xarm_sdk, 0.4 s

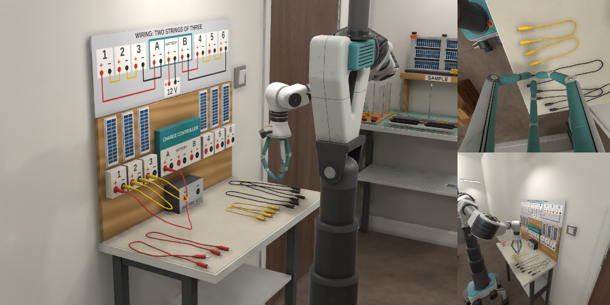R 354 -340 919, 0 0 -100, 71 -70 0, 12, tips 0 -13 199, 10 6 199, -10 6 199. Base. Camera -625 1631 1631, 49 -83 -27, -86 -51 0
arm.set_servo_cartesian([353.9, -340.2, 919.4, -179.8, 0.1, 45.4])
arm.set_gripper_position(57)
arm.move_thumb(0.0, -12.7, 199.4)
arm.move_index(10.5, 6.2, 199.3)
arm.move_middle(-10.4, 5.8, 199.2)
base.move(0.0, 0.0, 0.0)

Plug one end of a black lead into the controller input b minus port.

arm.set_servo_cartesian([325.7, -388.1, 889.9, -180.1, 0.3, 9.4])
arm.set_gripper_position(58)
arm.move_thumb(0.0, -12.7, 199.9)
arm.move_index(10.7, 6.5, 199.5)
arm.move_middle(-10.8, 5.9, 199.3)
base.move(0.0, -0.1, 0.0)
